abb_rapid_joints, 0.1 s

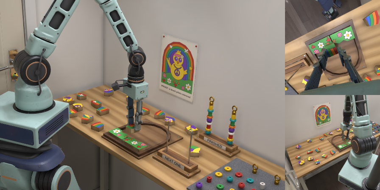R joints 40 27 -14 126 12 28 -27, 268 -301 93, 0 0 -100, 58 81 0, 38. Torso joints 383. Base. Camera -1116 -807 848, 87 30 -39, 34 -94 4
MoveAbsJ [39.5,26.7,-13.6,126.0,12.2,28.5,-26.7], vmax, fine, tool0;
g_MoveTo 37.8;
Set_torso [382.5];
Set_base [0.0,0.0,0.0];

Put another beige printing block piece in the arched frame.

MoveAbsJ [32.5,26.9,-13.6,126.3,12.5,28.0,-19.2], vmax, fine, tool0;
g_MoveTo 33.1;
Set_base [-0.1,0.2,0.0];
